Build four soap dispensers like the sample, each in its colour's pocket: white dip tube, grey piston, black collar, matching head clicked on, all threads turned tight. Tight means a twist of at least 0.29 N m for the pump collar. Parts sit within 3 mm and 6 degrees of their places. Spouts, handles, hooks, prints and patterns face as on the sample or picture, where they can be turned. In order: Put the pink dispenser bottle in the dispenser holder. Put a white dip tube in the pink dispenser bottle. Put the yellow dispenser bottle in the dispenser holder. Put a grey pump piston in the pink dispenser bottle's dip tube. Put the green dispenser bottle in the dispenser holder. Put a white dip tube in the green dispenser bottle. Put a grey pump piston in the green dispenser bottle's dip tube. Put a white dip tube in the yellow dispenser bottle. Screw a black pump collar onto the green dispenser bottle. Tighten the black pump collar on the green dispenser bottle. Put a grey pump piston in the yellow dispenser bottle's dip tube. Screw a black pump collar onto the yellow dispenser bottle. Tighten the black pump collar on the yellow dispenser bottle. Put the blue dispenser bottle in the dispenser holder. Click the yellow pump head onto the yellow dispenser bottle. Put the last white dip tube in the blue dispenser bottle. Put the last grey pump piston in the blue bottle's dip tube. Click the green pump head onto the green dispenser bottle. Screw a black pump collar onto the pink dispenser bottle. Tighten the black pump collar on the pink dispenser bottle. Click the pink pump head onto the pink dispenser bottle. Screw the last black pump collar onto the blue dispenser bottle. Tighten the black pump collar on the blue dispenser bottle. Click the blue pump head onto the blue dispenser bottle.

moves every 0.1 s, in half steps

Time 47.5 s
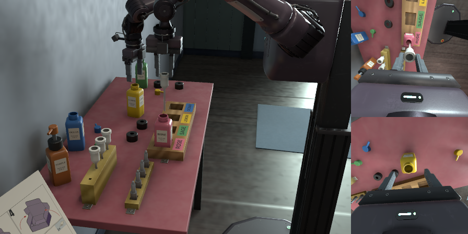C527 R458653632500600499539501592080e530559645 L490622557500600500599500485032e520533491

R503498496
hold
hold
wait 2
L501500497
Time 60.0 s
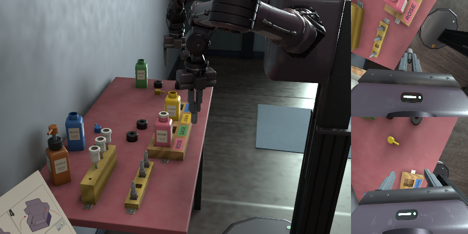C527 R501652672500600499600500509080e570562686 L516638527499600499596501529011e530546458

R506506579502538499500 L531488519
R503502554503524501500 L518494509
R502500532501514502500 L511496504
R502498519
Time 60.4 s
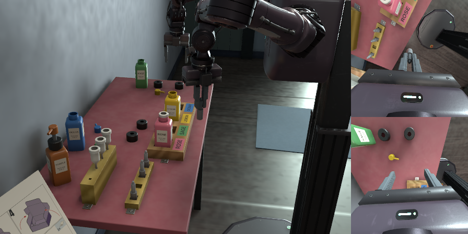C527 R501653682500600499600500492080e572564687 L519637529500600500596500529011e529544460

R505498511500502500500 L504498498
R504498503502502499500
hold
hold
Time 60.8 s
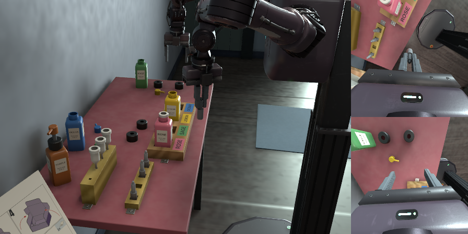C527 R501653684500600500600500491080e572564687 L519637530500600500596500529011e529544460

hold
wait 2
R502498495 L502500495
hold
hold
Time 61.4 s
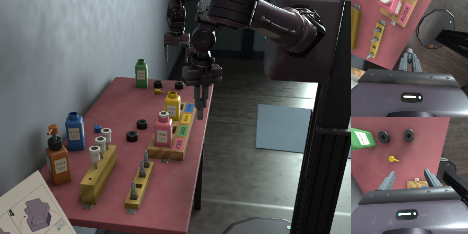C527 R501653684500600500600500491080e572564687 L519637529500600500596500529011e530545459

hold
hold
B502498501
B510491504
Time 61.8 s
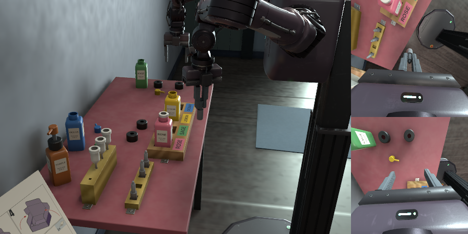C527 R501653684500600500600500491080e572564687 L519637529499600500596500529011e529545460

B521482507
B531473510
B537466512
B542462514
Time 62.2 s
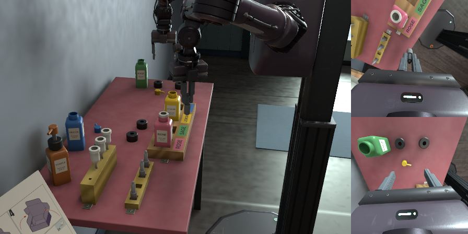C527 R483653695500600500600500494080e557564698 L507637541500600500595500532011e521545470

B544461514
B542463514
B537467513
B530473511
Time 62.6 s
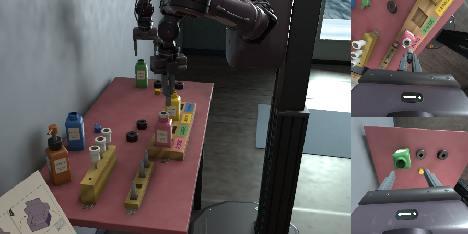C527 R464653707500600500600500498080e536564715 L493637554500600500594500535011e510545485

B521481507
B510491503
hold
hold
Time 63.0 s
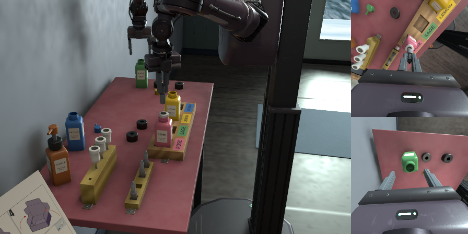C527 R458653711500600500600500500080e529564720 L489637559500600500593500537011e506545489

hold
hold
hold
hold
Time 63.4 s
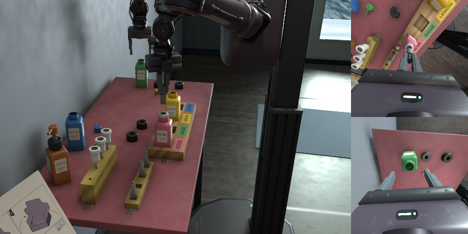C527 R458653711500600500600500499080e528564720 L489637558500600500593500537011e506545490

hold
hold
R505494496
hold
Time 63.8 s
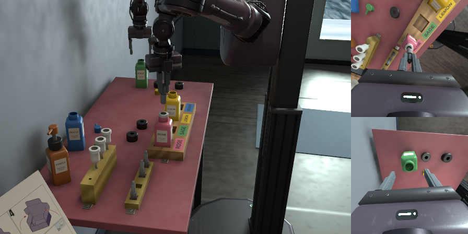C527 R458653711500600500600500499080e529564720 L489637558500600500593500537011e506545490

R502500499 L500506500
L497518504
L497520504
L499518503500502500500
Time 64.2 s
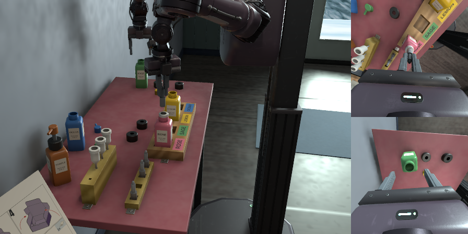C527 R458653711500600500600500499080e529564720 L488640559500600500593500537011e504546491

L501512502
L503508501
L502504499
hold
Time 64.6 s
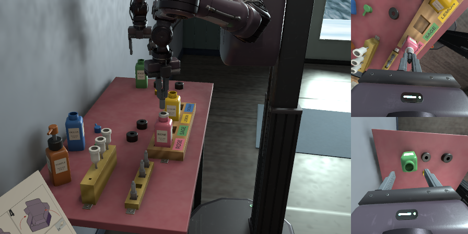C527 R458653711500600500600500499080e529564720 L488642559500600500593500536011e502547492

R501498497
hold
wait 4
L507504488
L510508480
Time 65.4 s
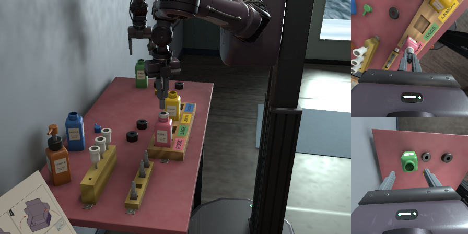C527 R458653711500600500600500499080e529564720 L488643559500600500593500536011e503547491

L508510485
L506512493
L504516498
L502520499
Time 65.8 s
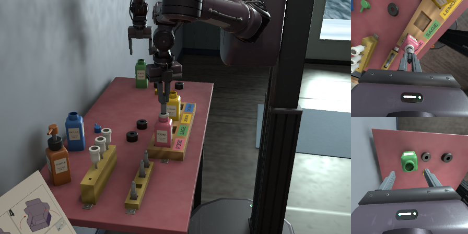C527 R458653711500600500600500499080e529564720 L489645557500600500593500536011e503549490

L502522499
L501524497
L503526496
L503528496
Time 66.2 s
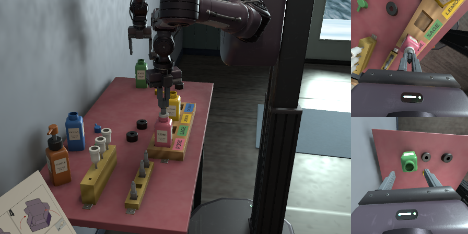C527 R458653711500600500600500499080e529564720 L489650557500600500593500536011e502551490

L504528498e489508510
L504526498
hold
L503506496
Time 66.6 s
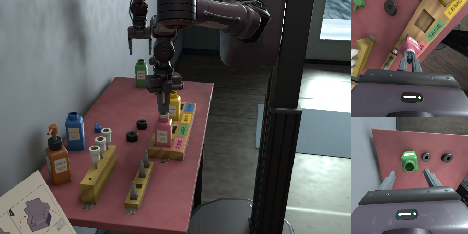C527 R458653711500600500600500499080e529564720 L489654557500600500593501536011e500553491

hold
hold
L501500497
hold
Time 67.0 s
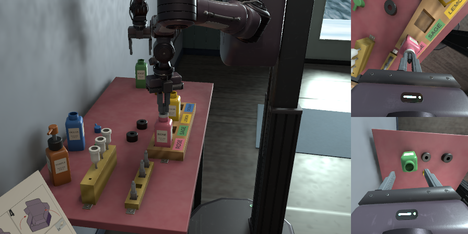C527 R458653711500600500600500499080e529564720 L489655557500600500593500536011e500553491

hold
hold
R504516503 L504500498500500500519
R503536505
R504550505
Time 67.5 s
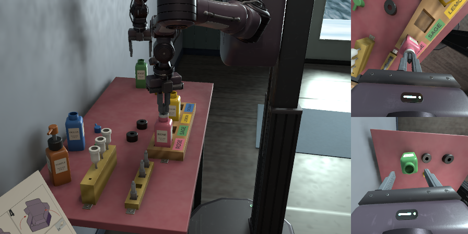C527 R458656711500600500600500499080e528565720 L489655557500600500593500536011e500553491

R503552501
R502554499
R501552497
R503546496
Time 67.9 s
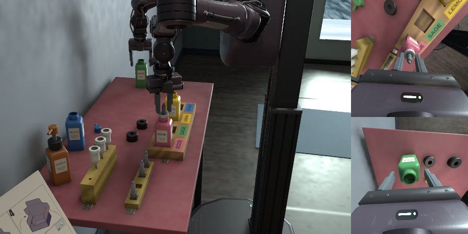C527 R458668712500600500600500499080e526569719 L489655557500600500593500536030e500553491

R503538496
R502520499
R502504499
hold
R503498496500500500470
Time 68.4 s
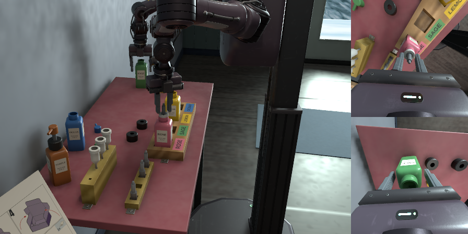C527 R458675712500600500600500499080e524572718 L489655557500600500593500536030e500553491

hold
hold
hold
hold
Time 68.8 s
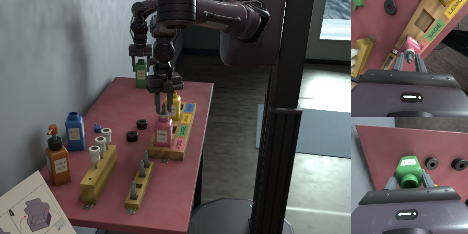C527 R458675712500600500600500499057e524572718 L489655557500600500593500536030e500553491

hold
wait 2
R501476497501500502490 L501482497
R496458491 L501462497
R480452461e479480488 L494442492
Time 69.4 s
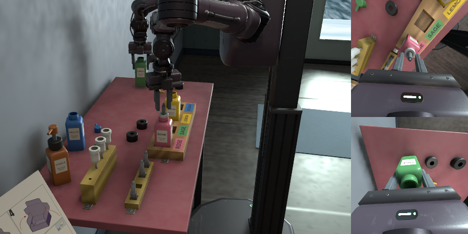C527 R458671711499600500600501499057e525570719 L489651557500600500593500536030e502551490

R463456429500502500500e454480473 L482432480500504500525
R454464407e439484460 L453452456501508497500
R453474394499502498500 L427482437501510497500
R457478390500502500500 L416504429500512500500e516510482
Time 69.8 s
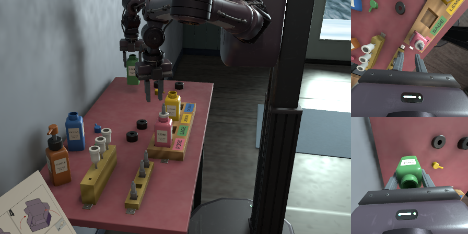C527 R448663692500600500600500498057e515567712 L479641548501600501595499531032e509549485

R465480386500504500500 L416516429499514503500e505506491
R474484387500504500500 L421522429498516501500e496508500
R483486387500504500500 L421524431500516500500e489510505
R490486383e452488439 L420524432501514502500e485508509
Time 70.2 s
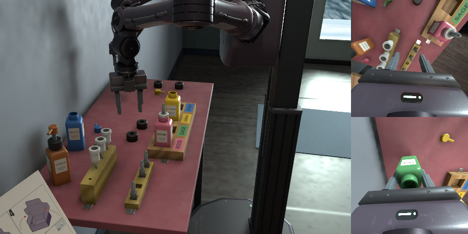C527 R441660667500600500600500495057e503565700 L461645533501600501598499520055e510551483

R498486382498504501500e455488437 L422524433499512503500
R508486384e461496441 L434522443499510503500
R519488385498504501500e464486437 L446518455499508503500e475524514
R531490386500504500500e468486436 L464512470498506501500
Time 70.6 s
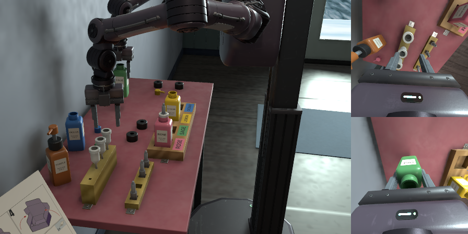C527 R442657644500600500600500493057e495562688 L447650521501600501599499513055e506554485

R539490389500504500500e472496440 L478506482
R550492395e477490442 L487502491
R559494400498504501500e481484440 L494500496
R566496405e484494446
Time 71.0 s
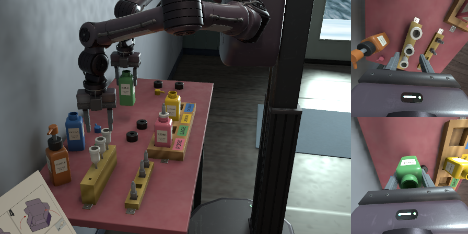C527 R451656620500600500600500490057e490559675 L441652517501600500599499511055e504555487

R575498410500504500500e484506448 L503498501
R581498414499504498500e488494442
R585500418e491488438
R591502425498502501500e492500444
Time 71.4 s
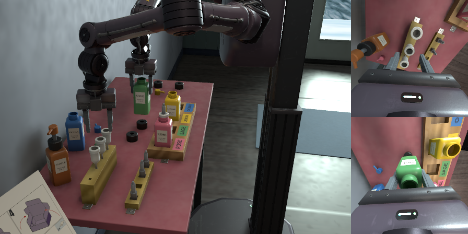C527 R468656599500600500599500487057e488557663 L441652516501600500599499511055e504555487

R593508435498504501500e493512446
R587512446
R575514456500502500500
R553516471
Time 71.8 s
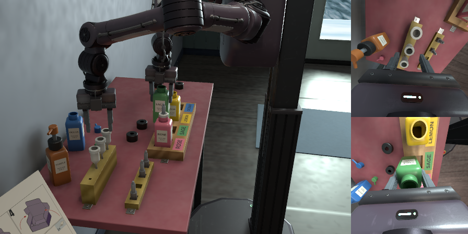C527 R489658584499600500599501485057e486560652 L441652516500600500599499511055e504555487

R534516484
R517512494
R511510499499500498500
hold
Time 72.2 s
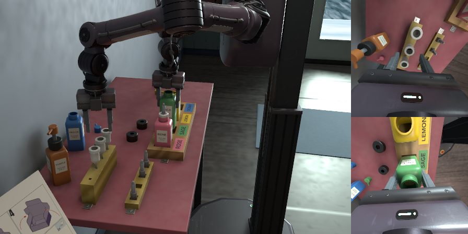C527 R493662582500600500599500485057e486563649 L441652516500600500599499511055e504555487

hold
R501498502
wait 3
R502500504 L502498504
R501500506 L503496505
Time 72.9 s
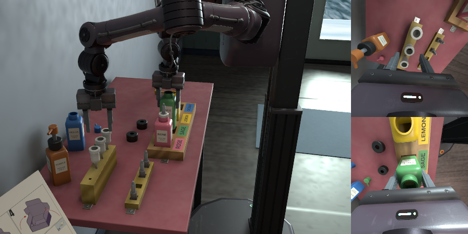C527 R493662582500600500599500485057e486563649 L441652516500600500599499511055e504555487

hold
hold
hold
hold
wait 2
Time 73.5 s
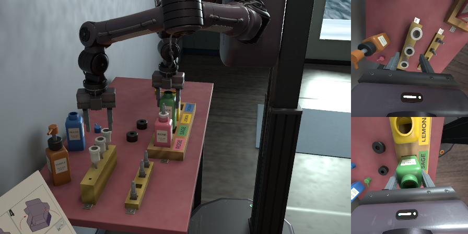C527 R493662582500600500599500485057e486563649 L441651517500600500599499511055e504555487

R504508500
R504518500
R504522500
R503524501
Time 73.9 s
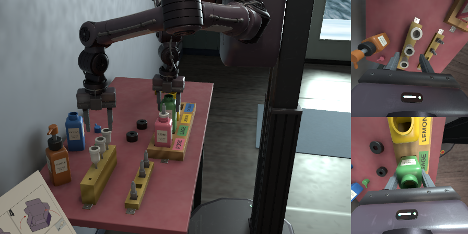C527 R493666582500600500599500485057e486566648 L441651517500600500599500511055e504555487

R503526501
R503526501
R503524501
R504522503
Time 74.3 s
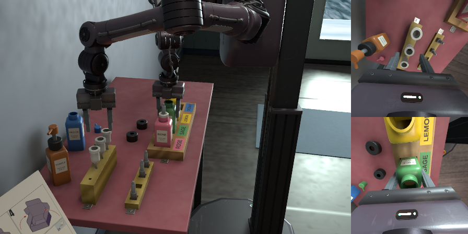C527 R493672582500600500599500485057e486569647 L441651517500600500599499511055e504555487

R504512503
R503502501
R503500501
hold
R503500501501500502518 L503502501
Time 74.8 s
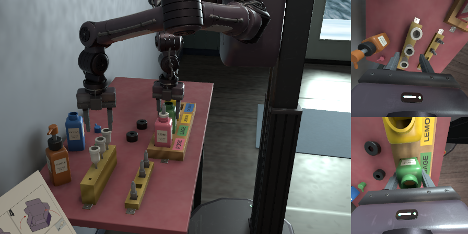C527 R493673582500600500599500485057e485570647 L441651517500600500599500511055e504555487

L503520501
L503538501500502500500
L504542503e489534501
L504534503
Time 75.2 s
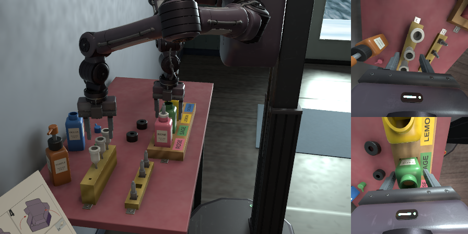C527 R493673582499600501599501485075e486570647 L441659517501600500599499510055e503559487

L503520501
hold
hold
L504496503501500502469
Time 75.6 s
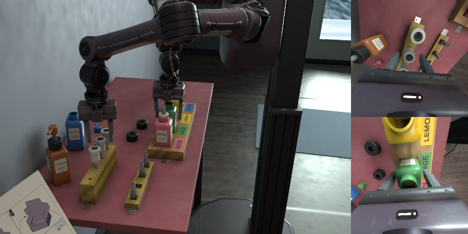C527 R494673582499600501599501485075e486570647 L441661517500600500599500510055e502561487

hold
L503498501
hold
hold
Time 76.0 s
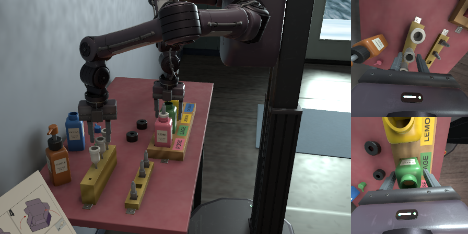C527 R493673582499600501599501485075e486570647 L441661517500600501599500510032e503561486

hold
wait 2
L503498501498500501491
hold
hold
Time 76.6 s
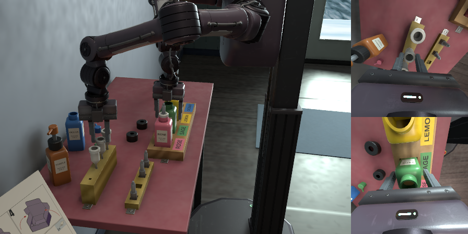C527 R493673582499600501599501485075e486570647 L441661517500600500599500510031e503561486

hold
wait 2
R503480501 L504478503
R503456501e501472506 L504454503
R504430503e502456514 L503428501
